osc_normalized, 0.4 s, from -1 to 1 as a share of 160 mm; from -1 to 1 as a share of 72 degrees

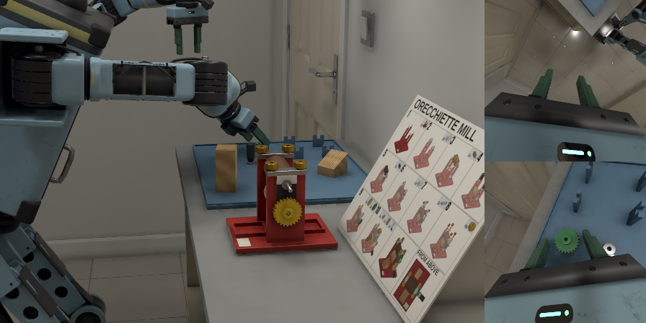R 550 180 40, 61 36 -71, 51 -86 0, 64. L 384 401 253, 0 0 -100, -89 -45 -1, 47. Base. Camera 279 -1715 543, 12 95 -28, 99 -12 -1

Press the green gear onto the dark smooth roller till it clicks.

[0.026, 0.013, -0.074, 0.000, 0.000, 0.000, -0.17, 0.000, 0.000, 0.000, 0.000, 0.000, 0.000, 0.15, 0.000, 0.000, 0.000]
